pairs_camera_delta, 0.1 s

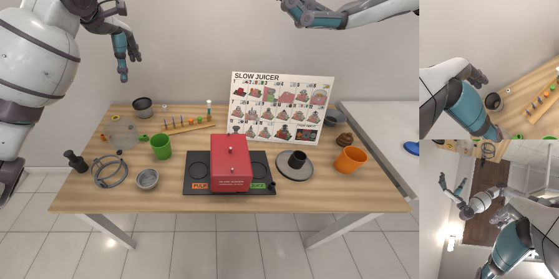R 169 -280 265, -75 -60 -26, -66 68 33, 119, tips 21 -14 152, 30 130 154, 6 130 154. L -265 -246 601, 0 67 74, 0 74 -67, 119, tips 22 14 152, 30 -130 154, 6 -130 154. Base. Head 0 48. Camera 641, 0 -67 -74

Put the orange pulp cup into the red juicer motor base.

R: position x=+10 y=-16 z=+21 rotation rx=-26.0 ry=-9.0 rz=+7.9 thumb thumb_x=+0 thumb_y=+0 thumb_z=+0 index index_x=+0 index_y=+0 index_z=+0 middle middle_x=+0 middle_y=+0 middle_z=+0 | L: position x=+0 y=+0 z=+0 | base forward=+0 left=+0 turn_left=+0.0 | head pan=+0.0 tilt=-0.1
